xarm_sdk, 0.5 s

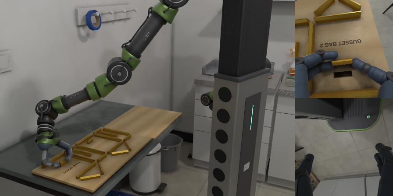R 71 -220 715, -28 0 -96, 96 0 -28, 126, tips 0 -75 146, 12 74 147, -12 74 147. L 250 662 827, -59 -21 -78, -18 97 -12, 28, tips 0 23 129, 12 -19 130, -12 -25 131. Base. Camera -803 1182 1484, 70 -64 -32, -68 -73 -1
right.set_servo_cartesian([71.3, -220.5, 714.6, -163.8, 0.2, 90.0])
right.set_gripper_position(850)
right.move_thumb(0.0, -74.9, 145.6)
right.move_index(11.5, 73.7, 146.7)
right.move_middle(-11.5, 73.7, 146.7)
left.set_servo_cartesian([250.2, 662.2, 827.3, -170.9, -37.9, -174.9])
left.set_gripper_position(187)
left.move_thumb(0.0, 22.8, 128.5)
left.move_index(11.5, -19.2, 129.7)
left.move_middle(-11.5, -24.9, 130.8)
base.move(0.0, 0.0, 0.0)

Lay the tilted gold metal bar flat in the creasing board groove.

right.set_servo_cartesian([71.2, -220.5, 714.6, -163.8, 0.2, 90.0])
right.move_index(11.5, 73.6, 146.8)
right.move_middle(-11.5, 73.6, 146.8)
left.set_servo_cartesian([250.2, 662.3, 828.3, -171.1, -37.9, -174.8])
left.set_gripper_position(234)
left.move_thumb(0.0, 27.4, 128.8)
left.move_index(11.5, -23.4, 129.7)
left.move_middle(-11.5, -28.7, 131.0)
base.move(0.1, 0.0, 0.0)
